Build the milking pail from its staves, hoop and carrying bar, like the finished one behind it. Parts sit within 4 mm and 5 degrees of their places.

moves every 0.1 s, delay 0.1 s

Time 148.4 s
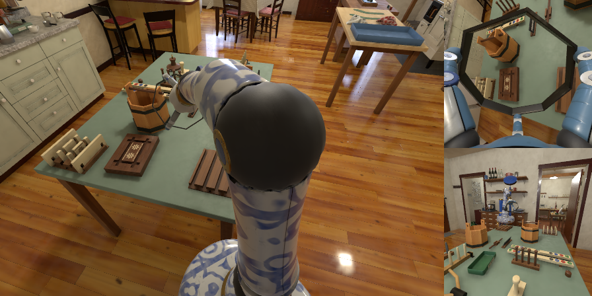C546 R462600404470563572550574456142t500405638i583546638m417547637e509532287

B492461531
B493465528
Rt501536510i463474511m536474511 B494468525
B495472522
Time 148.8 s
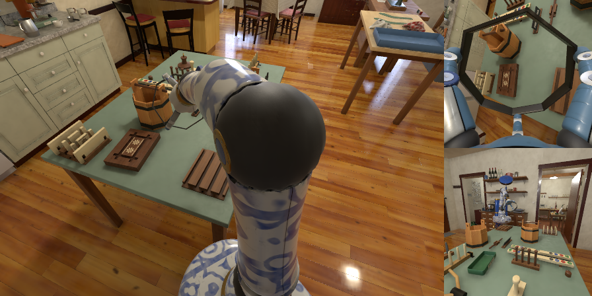C546 R462600404470563572550574456142t500405638i583546638m417547637e508532287

B495477519
B496482515
B497486511
B498490508
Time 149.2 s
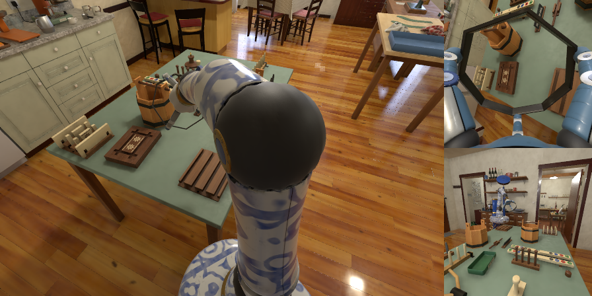C546 R462600404470563572550574456142t500405638i583547638m417547637e507532287

hold
B500497502
B501493503
B502485507
